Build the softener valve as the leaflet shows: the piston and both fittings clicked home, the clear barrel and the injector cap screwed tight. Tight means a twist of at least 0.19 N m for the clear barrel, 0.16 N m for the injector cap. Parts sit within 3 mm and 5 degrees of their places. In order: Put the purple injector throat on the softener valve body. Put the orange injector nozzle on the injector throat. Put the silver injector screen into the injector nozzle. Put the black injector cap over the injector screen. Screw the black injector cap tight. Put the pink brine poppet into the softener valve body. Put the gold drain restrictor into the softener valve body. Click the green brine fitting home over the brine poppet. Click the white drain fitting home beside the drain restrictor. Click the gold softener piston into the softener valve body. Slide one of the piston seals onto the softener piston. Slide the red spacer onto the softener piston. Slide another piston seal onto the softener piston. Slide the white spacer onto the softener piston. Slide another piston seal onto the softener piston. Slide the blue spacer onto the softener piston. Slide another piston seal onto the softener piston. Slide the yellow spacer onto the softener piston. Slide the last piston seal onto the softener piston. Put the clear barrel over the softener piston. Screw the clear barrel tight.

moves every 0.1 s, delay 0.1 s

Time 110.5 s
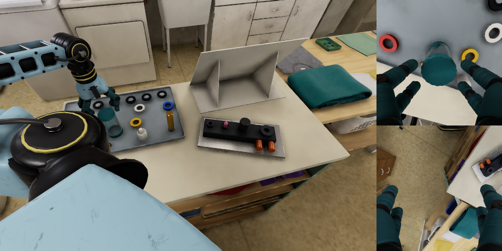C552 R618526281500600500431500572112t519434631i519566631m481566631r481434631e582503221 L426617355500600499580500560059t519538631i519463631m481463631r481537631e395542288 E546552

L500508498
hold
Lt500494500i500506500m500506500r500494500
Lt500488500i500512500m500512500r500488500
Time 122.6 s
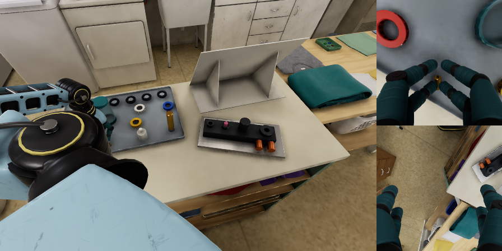C552 R618526281500600500431500572112t519434631i519566631m481566631r481434631e582503222 L419640344500600500559500580004t518510631i519490631m481490631r481509631e394546283 E546552

L500497498500502500500
L500494498500503500500r500501500
L499492498500504500500
L499492498500504500500
hold
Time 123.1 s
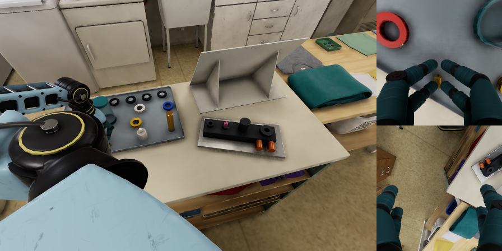C552 R619526281500600500431500572112t519434631i519566631m481566631r481434631e582503222 L419638344500600500562500579004t518510631i519490631m481490631r481510631e394546282 E546552

L500497499500502500500
hold
L500499499
hold
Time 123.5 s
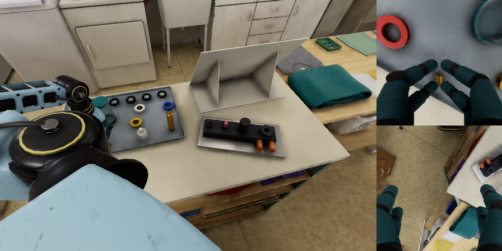C552 R619526281500600500431500572112t519434631i519566631m481566631r481434631e582503222 L419637344500600500564501577004t518510631i519490631m481490631r481510631e394545282 E546552

hold
Lt500503501i500497501m500497501r500503501
Lt500516504i500484504m500484504r500516504
Lt500530506i500468506m500470505r500530505
Lt500545501i500460503m500458502r500542502
Li500465499m500462499r500538499
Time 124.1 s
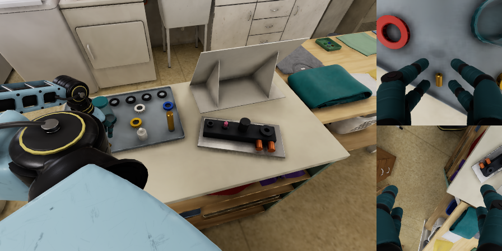C552 R619526281500600500431500572112t519434631i519566631m481566631r481434631e582503222 L419637344500600500564500577058t518538637i519464637m481466636r481535636e394545282 E546552

Lt500522496i500473495m500470495r500530495
Lt500514495i500481494m500481495r500519495
Lt500509497
Li500493498r500505498
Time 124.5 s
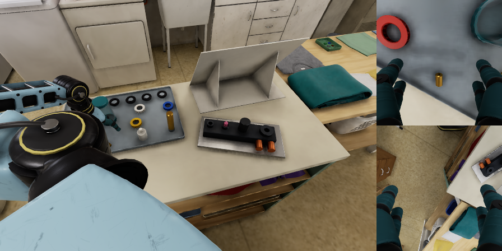C552 R619526281500600500431500572112t519434631i519566631m481566631r481434631e582503222 L419637344500600500564500577111t518564632i519437632m481436632r481564632e394545282 E546552

Lt500490499i500510499m500511499r500490499
Li500512500m500512500
Lt500489500i500512500m500512500r500489500
Lt500489500i500511500m500511500r500489500
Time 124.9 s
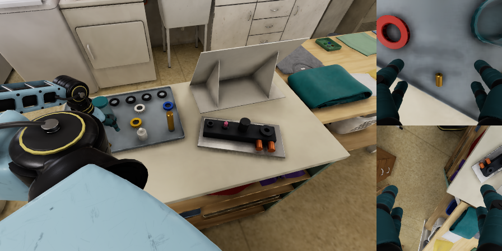C552 R619526281500600500431500572112t519434631i519566631m481566631r481434631e582503222 L419637344500600500564500577092t518554631i519446631m481446631r481555631e394545282 E546552

Lt500488497i500511497m500511498r500489499
Lt500489494i500511493m500511493r500489495
Lt500495497i500505498m500506497r500493497
Lt500494499i500509500m500509500r500491501
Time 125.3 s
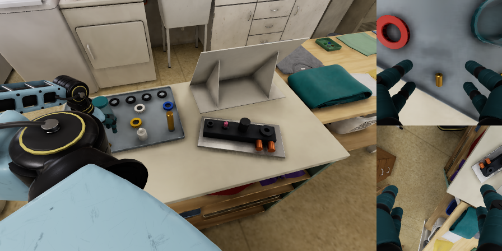C552 R619526281500600500431500572112t519434631i519566631m481566631r481434631e582503222 L419637344500600500564500577068t518542627i519458627m481458627r481543628e394545282 E546552

Lt500498497i500502497m500502497r500498497
Lt500497499i500506499m500505499r500494499
Lt500494499i500511498m500511498r500489498
Lt500501498i500499497m500498497r500501496
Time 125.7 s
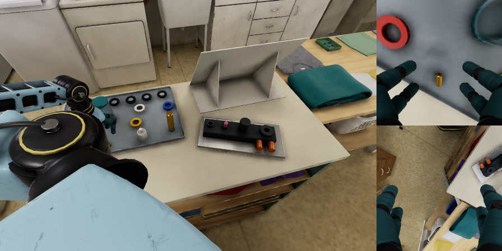C552 R619526281500600500431500572112t519434631i519566631m481566631r481434631e582503222 L419637344500600500564500577058t518538626i519464627m481464627r481537628e394545282 E546552

L500500498t500500499i500501499m500501499r500499499
L500503498t500502496i500496494m500496494r500504495
L500505498t500489486i500509486m500509486r500491485
L500506499r500490486
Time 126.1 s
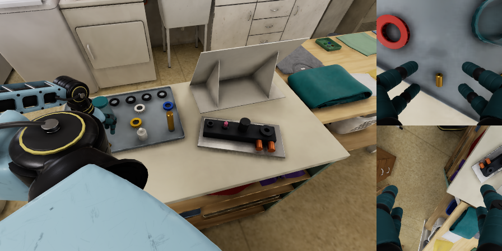C552 R619526281500600500431500572112t519434631i519566631m481566631r481434631e582503222 L419638344500600500564500577053t519535621i519465621m481465621r481535622e394545282 E546552

L500506499t500490489i500509489m500509489r500491488
L500506499t500492495i500508494m500508494r500492493
L500506499t500497498i500507497m500508497r500493497
L500506499t500497499i500502498m500503498r500498498
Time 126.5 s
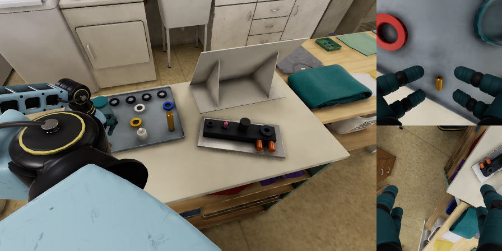C552 R619526281500600500431500572112t519434631i519566631m481566631r481434631e582503222 L419641344500600500564501577030t519523610i519477610m481476610r481524610e394546283 E546552

L500506498t500497500i500503499m500504499r500496499
L500506498t500497499i500504498m500504498r500496498
L500506498t500499500i500501500m500501500r500499500
L500506499t500497498i500505498m500505498r500495498e499505499
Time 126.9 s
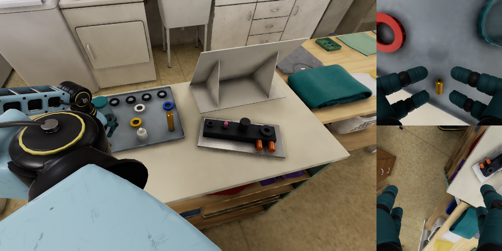C552 R619526281500600500431500572112t519434631i519566631m481566631r481434631e582503222 L419643344500600500564501577024t518520609i519480609m481480609r481520609e394546284 E546552

L500506499501500499500t500499500i500500501m500500501r500500501e500504501
L500506499e500505501
L499505498t500501501m500498501r500501501
Li500499500r500501500
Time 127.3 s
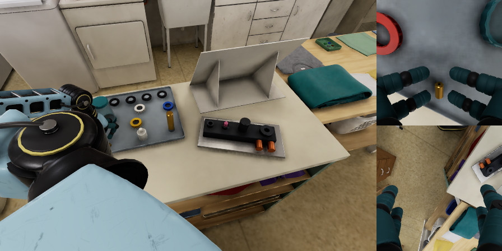C552 R619526281500600500431500572112t519434631i519566631m481566631r481434631e582503222 L419645344500600500564500577023t518520609i519480609m481481609r481520609e394548284 E546552

L500500499
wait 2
L500504499
L500508499500499501500
L500511499
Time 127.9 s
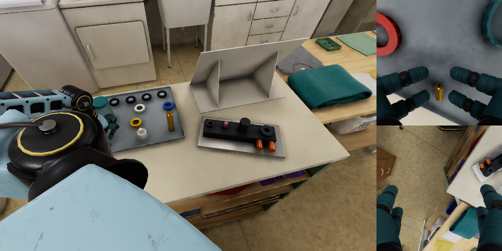C552 R619526281500600500431500572112t519434631i519566631m481566631r481434631e582503222 L418646344500600500564499577024t518520609i519480609m481480609r481520609e394548285 E546552

L501510498
L501506499500499500500
hold
hold
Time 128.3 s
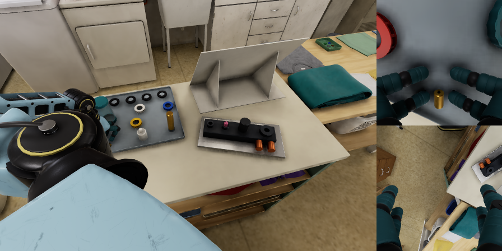C552 R619526281500600500431500572112t519434631i519566631m481566631r481434631e582503222 L419649344500600500563500578024t518520609i519480609m481480609r481520609e394549287 E546552

hold
Lt500495500i500505500m500505500r500495500
hold
hold
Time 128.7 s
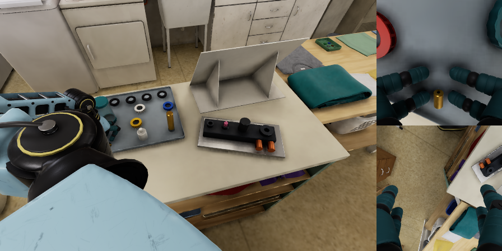C552 R618527281500600500431500572112t519434631i519566631m481566631r481434631e582503222 L419649344500600500563500578018t518517609i519483609m481483609r481517609e394549287 E546552

L499501498t500495500i500505500m500505500r500495500
Lt500495500r500496500
Li500504501m500504501r500496501
Lt500496501i500504501m500502501r500496501
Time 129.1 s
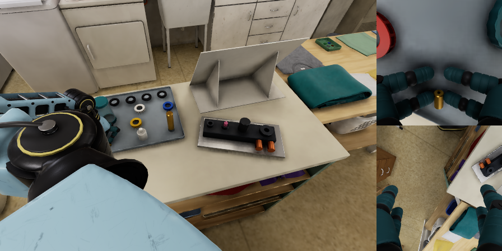C552 R618526281500600500431500572112t519434631i519566631m481566631r481434631e582503222 L419649344500600500563500578008t519511609i519487609m481486609r481513609e394549287 E546552

Lt500496500i500504500m500499500r500501500
Lt500495500i500505500m500499500r500501500
Lt500495500i500505500
Li500505500
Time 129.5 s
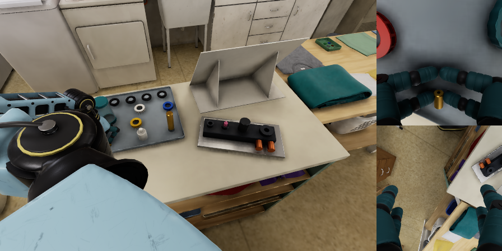C552 R618526281500600500431500572112t519434631i519566631m481566631r481434631e582503222 L419649344500600500563500578000t518506609i519492609m481486609r481513609e394549287 E546552

Lt500501500i500500499m500501500r500499500
Lt500499498i500502497m500504498r500496498
Li500503497
Lm500504498r500496498
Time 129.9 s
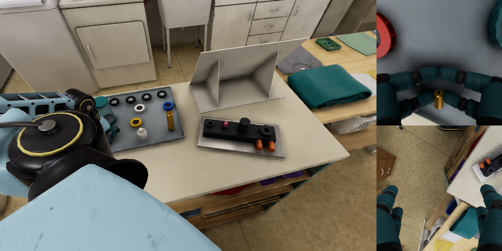C552 R618526281500600500431500572112t519434631i519566631m481566631r481434631e582503222 L419649344500600500563500578000t518506608i519493608m481487608r481512608e394549287 E546552

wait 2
L500498498
L500495498
L500492498
L500490499
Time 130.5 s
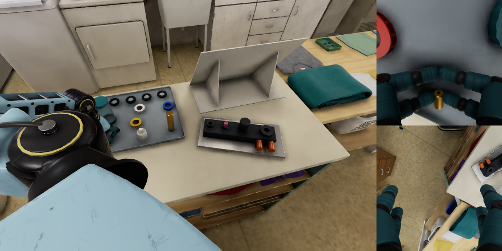C552 R618526281500600500431500572112t519434631i519566631m481566631r481434631e582503222 L419649344500600500563500578000t518506608i519493608m481487608r481512608e394548286 E546552

L500489499t500499500i500501500m500502499r500498499
L500488499
hold
Lm500502499r500498499
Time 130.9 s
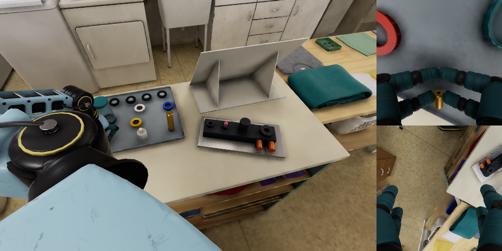C552 R619526281500600500431500572112t519434631i519566631m481566631r481434631e582503222 L419645344500600500563500578000t518506608i519493608m481487608r481512608e394547285 E546552

hold
hold
L500488498e499499493
L500476498500501500500e499495489
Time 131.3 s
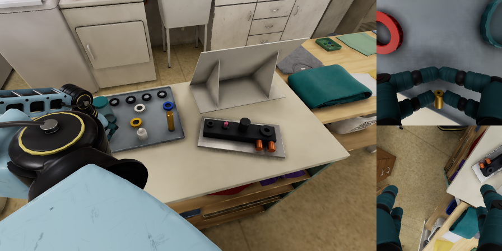C552 R619526281500600500431500572112t519434631i519566631m481566631r481434631e582503221 L419644344500600500563500578000t518506608i519493608m481487608r481512608e394547284 E546552

L500465498500508500500e499493485
L500460498500516500500e500490486
L501456499500523500500e500489485
L503454500500528500500e500488486
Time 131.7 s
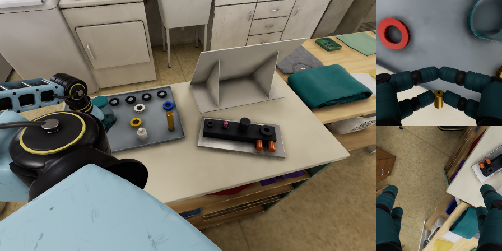C552 R619526281500600500431500572112t519434631i519566631m481566631r481434631e582503222 L419631344500600500573500569000t518506608i519493609m481487608r481512609e394543279 E546552

L507456500500530500500e501489491
L512461500500531500500e501491495
L518468501500532500500e500495499
L523475501501532500500e501497505
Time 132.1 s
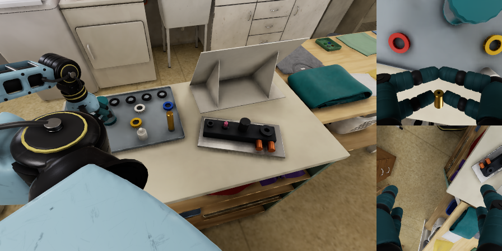C552 R619526281500600500431500572112t519434631i519566631m481566631r481434631e582503222 L422618344500600501592500540000t518506608i519493609m481487608r481512609e394541276 E546552

L528482502501532500500e500500509
L532486502502531500500e501501513
L534488503502531500500e501502516
L534489503502531500500e502502519
